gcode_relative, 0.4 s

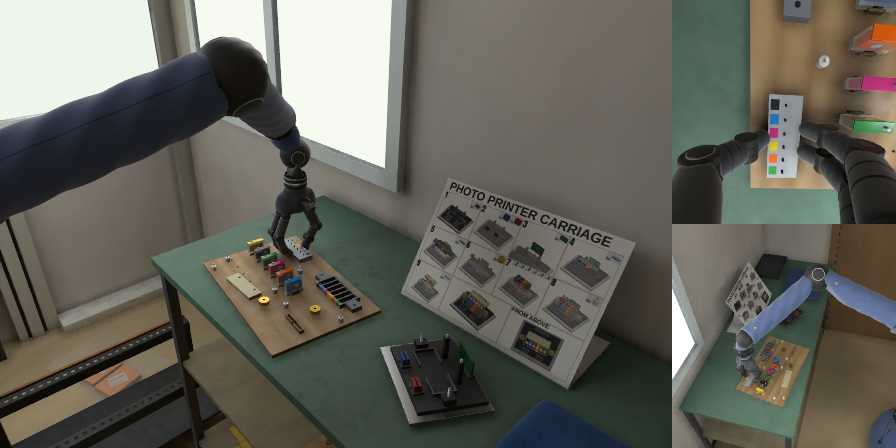R 428 -1001 32, 0 4 -100, -9 99 4, 34, tips 0 -29 176, 15 27 178, -15 28 178. Base. Camera -692 -567 736, 79 -39 -47, -45 -89 -1

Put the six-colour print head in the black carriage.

G91 G1 X-12.7 Y-2.4 Z46.7 A0.1 B0.1 C-9.9 S19.1
